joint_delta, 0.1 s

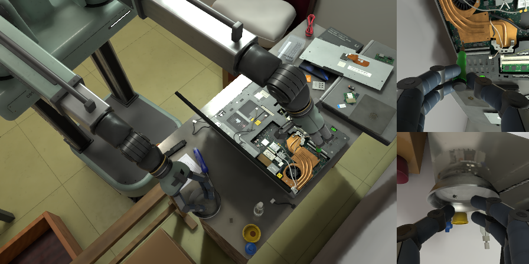R joints -3 69 73 9 -24 -103, 681 -124 37, 70 10 -71, -15 99 -1, 20, tips 0 -19 146, 12 18 147, -12 18 147. L joints -5 87 274 -18 -66 -15, 833 169 134, 38 26 -89, -86 45 -24, 6, tips 0 11 145, 12 -11 145, -12 -14 147. Torso joints 636. Camera 864 -259 828, -36 32 -87, 78 62 -10

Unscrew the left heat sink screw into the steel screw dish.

R500500500500500500500t500500500i500500500m500500500 L499497500495502508494t500485493i500509498m500514494
